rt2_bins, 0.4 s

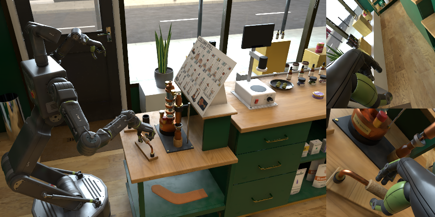R 411 -377 86, 0 0 -100, 99 -11 0, 37, tips 15 21 125, 23 73 126, 6 73 125, -10 40 66, -22 39 60. L 470 305 383, 18 -3 -98, -97 17 -18, 31, tips 15 -15 124, 15 -78 125, 6 -43 74, -10 -40 66, -21 -39 59. Base. Camera -275 -1538 1074, 50 71 -50, 82 -58 -1

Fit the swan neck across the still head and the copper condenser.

0 128 128 128 128 128 128 207 128 134 128 128 122 128 128 123 128 128 128 128 128 128 128 128 128 128 128 128 128 174 128 128 128 128 128 128 128 128 128 128 128 128 128 128 128 128 128 128
